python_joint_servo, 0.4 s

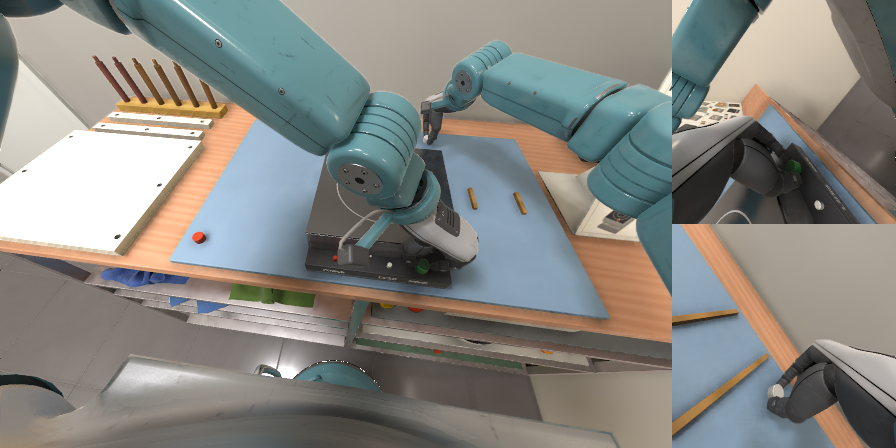R joints 102 16 -98 47 75 -52 25, 742 -169 28, 2 -11 -99, 98 19 0, 8, tips 15 30 124, 15 61 126, 7 44 67. L joints 135 5 -116 118 98 -21 14, 335 -107 72, 11 -1 -99, 9 100 0, 10, tips 16 -30 125, 16 -65 126, 7 -45 62. Torso joints 238. Base. Camera 168 9 391, 57 7 -82, 13 -99 0
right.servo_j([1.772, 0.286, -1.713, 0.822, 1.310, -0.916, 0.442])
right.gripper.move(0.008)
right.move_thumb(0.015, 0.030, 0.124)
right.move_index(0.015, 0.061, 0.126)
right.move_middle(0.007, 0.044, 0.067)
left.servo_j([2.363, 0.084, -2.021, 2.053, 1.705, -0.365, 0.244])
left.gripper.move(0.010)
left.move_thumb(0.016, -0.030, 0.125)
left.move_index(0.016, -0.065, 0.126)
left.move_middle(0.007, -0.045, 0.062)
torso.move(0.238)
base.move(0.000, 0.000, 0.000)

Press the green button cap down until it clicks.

right.servo_j([1.772, 0.285, -1.713, 0.821, 1.310, -0.915, 0.441])
right.gripper.move(0.000)
right.move_thumb(0.016, 0.038, 0.122)
right.move_index(0.017, 0.054, 0.124)
right.move_middle(0.007, 0.044, 0.064)
left.servo_j([2.349, 0.032, -1.965, 1.985, 1.754, -0.413, 0.225])
left.gripper.move(0.032)
left.move_thumb(0.015, -0.013, 0.125)
left.move_index(0.015, -0.081, 0.126)
left.move_middle(0.007, -0.044, 0.068)
